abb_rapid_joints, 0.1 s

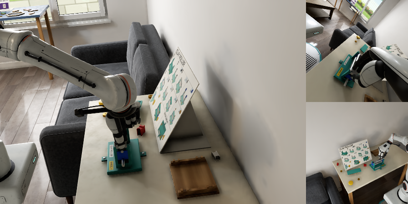R joints 25 20 93 4 104 -158, 545 -81 119, 3 6 -100, -3 100 6, 15, tips 21 49 176, 33 85 178, 9 85 177, -14 61 80, -31 60 72. Torso joints 394. Base. Camera 596 -1030 730, 6 89 -45, 99 -11 -8
MoveAbsJ [24.5,20.5,93.3,3.8,104.2,-158.4], vmax, fine, tool0;
g_MoveTo 14.9;
Set_thumb [21.2,49.0,176.0];
Set_index [33.2,85.4,177.6];
Set_middle [8.5,85.0,177.5];
Set_ring [-14.2,61.5,79.6];
Set_little [-31.1,59.5,72.2];
Set_torso [393.9];
Set_base [0.0,0.0,0.0];

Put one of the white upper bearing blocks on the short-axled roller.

g_MoveTo 15.4;
Set_thumb [21.2,48.0,176.0];
Set_index [33.2,86.4,177.6];
Set_middle [8.5,86.0,177.5];
Set_ring [-14.6,61.2,79.6];
Set_little [-30.3,58.7,72.6];
Set_base [-0.1,-0.1,0.0];
